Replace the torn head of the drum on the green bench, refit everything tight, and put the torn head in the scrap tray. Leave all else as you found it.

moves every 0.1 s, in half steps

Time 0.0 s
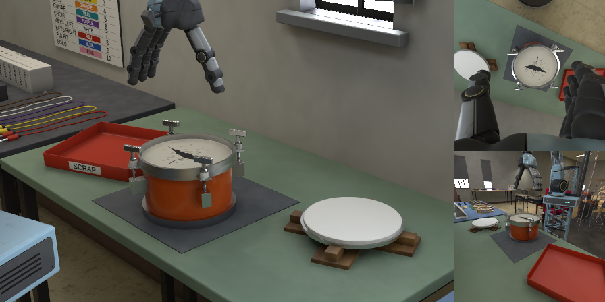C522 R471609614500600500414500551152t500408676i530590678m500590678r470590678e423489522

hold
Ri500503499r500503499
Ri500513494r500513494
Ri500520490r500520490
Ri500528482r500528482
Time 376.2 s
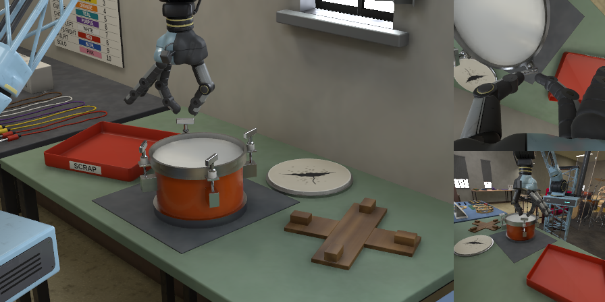C522 R471639661500600500406500535020t500478676i530625657m500521678r470624657e451518559

R500500500498398500500
R500500500500400500500
R500500500500400500500
R500510500500398500500e548528487
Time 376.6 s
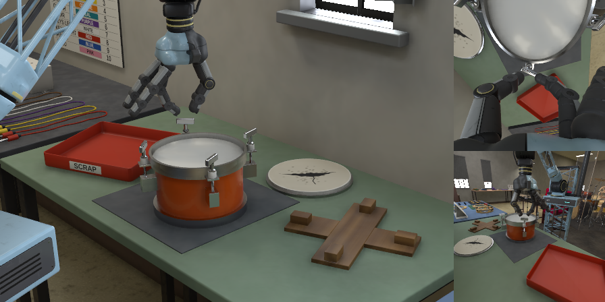C522 R471639661500600500409500457020t500478676i530625657m500521678r470624657e459521556

R500522502498398500500
R500534500500428500500
R500534500500500502500
R498524498500566500500
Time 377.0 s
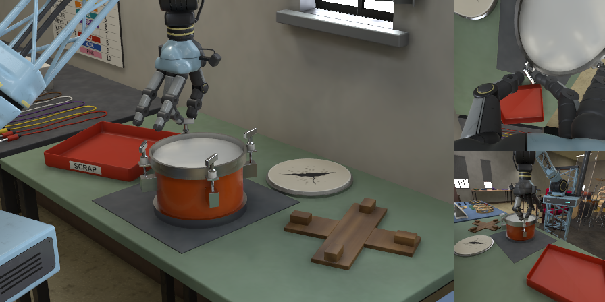C522 R471645661500600500436500423020t500478676i530625657m500521678r470624657e466527556

R500512500500596500500
R498502500500600500500
R500500498500600500500
R500500498500600500500
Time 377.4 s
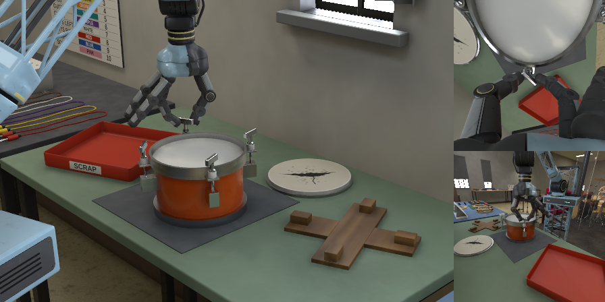C522 R471646661500600500402500480020t500477676i530625657m500521678r470624657e458523559

R498500500500600500500t500499500
R500500500500602500500
R500500500500602500500
R500500498500604500500
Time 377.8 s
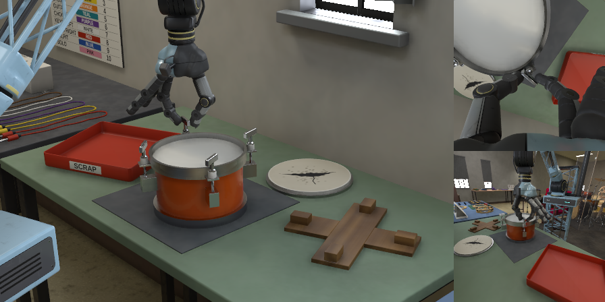C522 R471647661500600500409500540021t500476676i530625657m500521678r470624657e450520563

R500498498500604500500t500501500
R500498500500604498500
R498500500500602498500m500499500
R498500500500602500500
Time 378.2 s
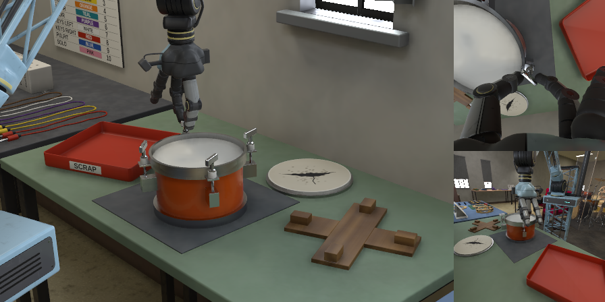C522 R471647661500600500466500594022t500476676i530625657m500521678r470624657e442518566

R500500500500604500500
R500498500500604500500t500502499
R498500500500602500500
R500500500500602500500
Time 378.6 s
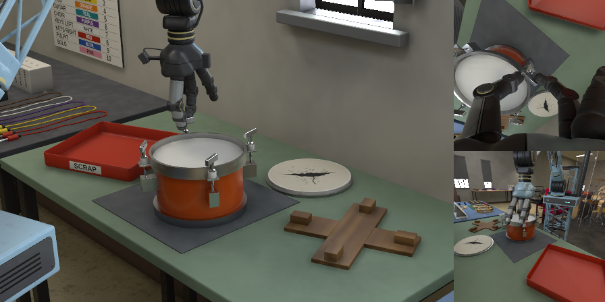C522 R470647661499600500537501593021t500477676i530625657m500521678r470624657e435516570

R500500500500604498500
R500492500500562498500
R500480500500484500500t500501500
R502472498500422500500
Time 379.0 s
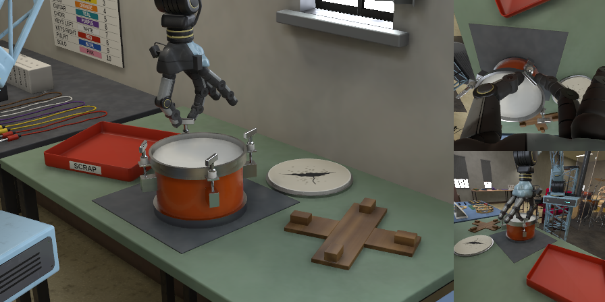C522 R470646661500600499574500568020t500477676i530625657m500521678r470624657e430515571

R502468498500398500500e537492469
R498470500500396500500t500499500
R502480502500398500500
R502494500500398500500
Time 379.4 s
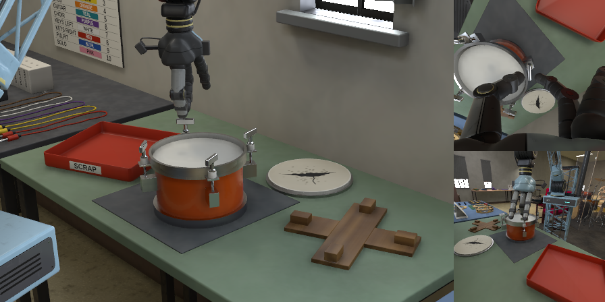C522 R470640661500600500514500599020t500478676i530625657m500521678r470624657e437514565

R500500500500398500500
R500500500500398500500
R502500500500398500500
R500502500498398500500
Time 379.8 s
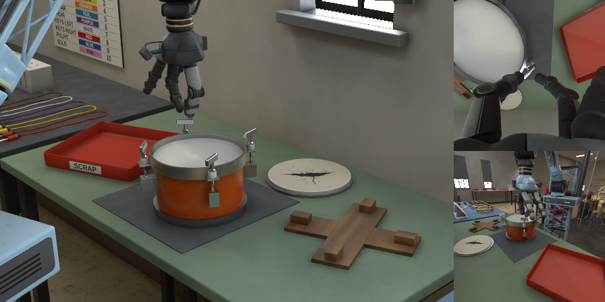C522 R470639661500600500446500584020t500477676i530625657m500521678r470624657e444516562

R500500500498398500500
R500500500500398500500
R502500500500398502500
R500500500500398502500
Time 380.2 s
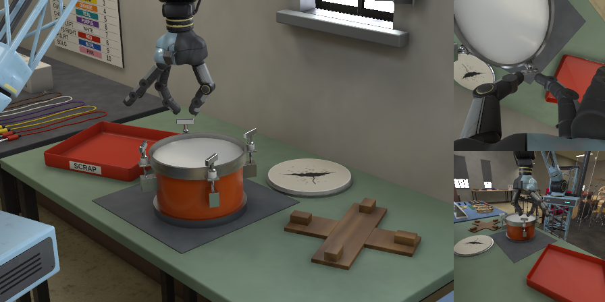C522 R471640661500600500402500519020t500477676i530625657m500521678r470624657e451518559

R500500500500398500500
R500500500500400500500
R500502498500400500500e544522486
R500516500500398500500
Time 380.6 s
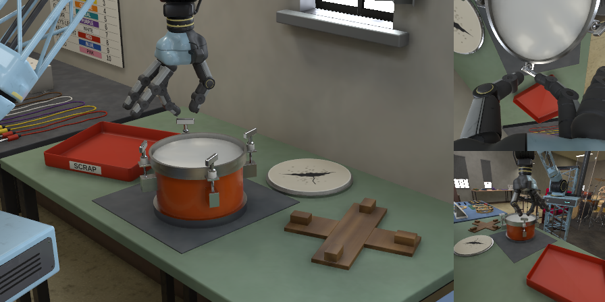C522 R471639661500600500409500459020t500477676i530625657m500521678r470624657e459522556

R500528500500398500500
R500526500500426500500
R500514500500466500500
hold
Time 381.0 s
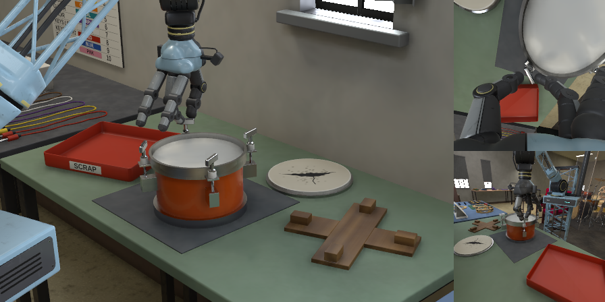C522 R471644661500600500448500414020t500477676i530625657m500521678r470624657e466527555

hold
hold
R500510500500538500500
R500518500500578500500
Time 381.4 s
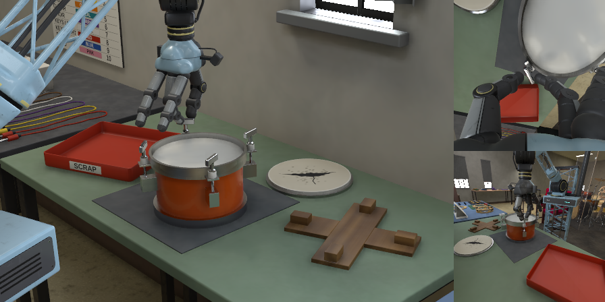C522 R471644661500600500442500419020t500477676i530625657m500521678r470624657e465526556

R500516500500600500500
R500506500500600500500
R500500498500598500500
R500500500500598500500
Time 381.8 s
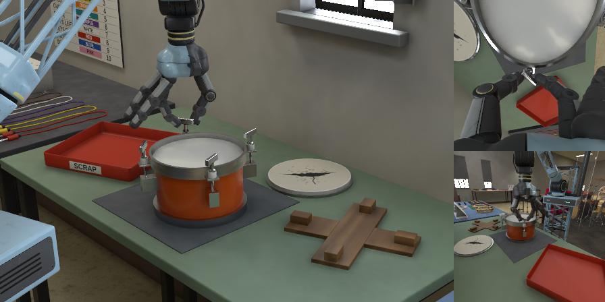C522 R471647661500600500403500475021t500477676i530625657m500521678r470624657e458523560

R500500500500600500500t500501500
R500500500500602500500
R498500500500602500500
R500500500500602500500
